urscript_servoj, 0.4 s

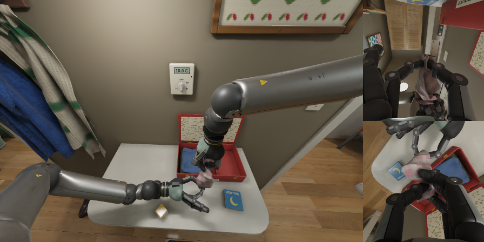R joints 122 25 -109 126 -70 21 137, 404 -85 271, 0 -1 -100, 62 79 -1, 0, tips 0 1 140, 23 1 144, 0 17 150, -23 0 144. L joints 57 44 -117 112 24 18 -43, 370 -74 138, 10 -99 -4, 99 10 0, 1, tips 0 13 144, 23 -77 145, 0 -5 143, -23 -89 140. Torso joints 777. Base. Camera 140 5 714, 77 4 -64, 5 -100 0
servoj([2.1373, 0.4406, -1.9004, 2.1923, -1.2185, 0.3730, 2.3940]) # right
rq_move(255) # right
set_thumb([0.000, 0.001, 0.140]) # right
set_index([0.023, 0.001, 0.144]) # right
set_middle([0.000, 0.017, 0.150]) # right
set_ring([-0.023, 0.000, 0.144]) # right
servoj([0.9946, 0.7617, -2.0417, 1.9475, 0.4129, 0.3136, -0.7448]) # left
rq_move(253) # left
set_thumb([0.000, 0.013, 0.144]) # left
set_index([0.023, -0.077, 0.145]) # left
set_middle([0.000, -0.005, 0.143]) # left
set_ring([-0.023, -0.089, 0.140]) # left
set_torso([0.777])
set_base([0.000, 0.000, 0.0000])

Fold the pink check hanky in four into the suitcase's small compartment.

servoj([2.1380, 0.4526, -1.9022, 2.1985, -1.2167, 0.3724, 2.3743]) # right
set_thumb([0.000, 0.005, 0.139]) # right
set_index([0.023, 0.000, 0.143]) # right
set_middle([0.000, 0.000, 0.144]) # right
set_ring([-0.023, -0.001, 0.143]) # right
servoj([1.0601, 0.8034, -2.0534, 1.9966, 0.3352, 0.2856, -0.7128]) # left
rq_move(255) # left
set_thumb([0.000, 0.003, 0.140]) # left
set_index([0.023, -0.078, 0.145]) # left
set_middle([0.000, 0.006, 0.138]) # left
set_base([0.000, 0.000, -0.0002])
